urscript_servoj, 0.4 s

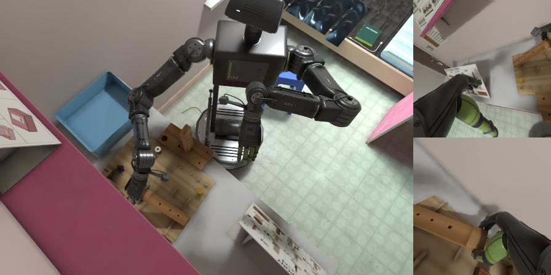R joints 56 48 -45 80 38 -75 45, 616 -389 127, 1 0 -100, 91 -40 1, 44, tips 15 17 124, 24 75 125, 7 75 125, -10 41 57, -21 41 51. L joints 112 19 -81 110 78 -98 89, 427 -4 352, 0 0 -100, -100 0 0, 96, tips 15 12 123, 21 -106 124, 4 -106 125, -13 -107 122, -28 -104 102. Torso joints 406. Base. Camera 762 -107 1261, -36 -3 -93, -11 99 1
servoj([0.9692, 0.8291, -0.7895, 1.3934, 0.6644, -1.3026, 0.7905]) # right
rq_move(139) # right
set_thumb([0.015, 0.017, 0.124]) # right
set_index([0.024, 0.075, 0.125]) # right
set_middle([0.007, 0.075, 0.125]) # right
set_ring([-0.010, 0.041, 0.057]) # right
set_little([-0.021, 0.041, 0.051]) # right
servoj([1.9570, 0.3289, -1.4166, 1.9165, 1.3609, -1.7165, 1.5535]) # left
rq_move(0) # left
set_thumb([0.015, 0.012, 0.123]) # left
set_index([0.021, -0.106, 0.124]) # left
set_middle([0.004, -0.106, 0.125]) # left
set_ring([-0.013, -0.107, 0.122]) # left
set_little([-0.028, -0.104, 0.102]) # left
set_torso([0.406])
set_base([0.000, 0.000, 0.0000])

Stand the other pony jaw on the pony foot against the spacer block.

servoj([1.1932, 0.6567, -0.9150, 1.2228, 0.5620, -1.4286, 0.5559]) # right
rq_move(179) # right
set_thumb([0.019, 0.056, 0.111]) # right
set_index([0.022, 0.053, 0.120]) # right
set_middle([0.006, 0.055, 0.118]) # right
set_ring([-0.010, 0.043, 0.056]) # right
servoj([1.9578, 0.3285, -1.4159, 1.9180, 1.3618, -1.7173, 1.5553]) # left
set_base([0.000, 0.000, 0.0002])
